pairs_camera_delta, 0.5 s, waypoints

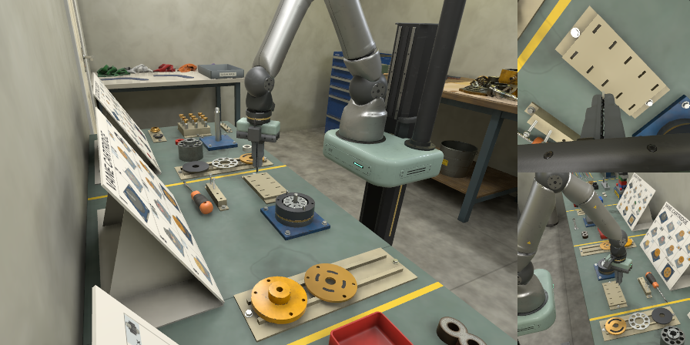R -3 -29 922, -2 91 42, 96 14 -25, 2. Base. Camera 447, 2 -91 -42

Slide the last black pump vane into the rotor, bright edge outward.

position x=+30 y=+28 z=-60 rotation rx=+1.0 ry=-50.9 rz=-23.8 grip=-2 | base forward=+0 left=+0 turn_left=+0.0
